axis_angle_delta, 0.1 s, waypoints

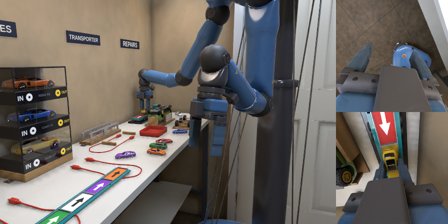R 417 -612 62, 0 0 -100, 88 -47 0, 30. L 312 413 144, 13 11 -98, 29 -96 -7, 94. Base. Camera 485 1031 356, -13 -97 -19, -99 13 -1

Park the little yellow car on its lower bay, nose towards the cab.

right position: 0.1 0.0 -0.8; rotation: -0.02 -0.01 -1.00 1.0; gripper: 2.3
left position: 0.0 0.1 0.0; rotation: -0.32 0.59 -0.74 0.4
base: 0.0 0.0 0.0
